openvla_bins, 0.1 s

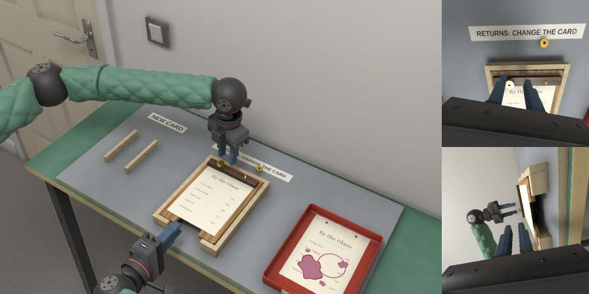R -108 196 1139, 54 -55 63, -3 74 67, 13. L 18 25 1314, -1 72 69, 67 52 -53, 34. Base. Camera 1026, 0 -72 -69

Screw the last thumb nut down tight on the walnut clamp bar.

128 128 128 128 128 128 31 131 127 128 128 98 100 78 128 128 128
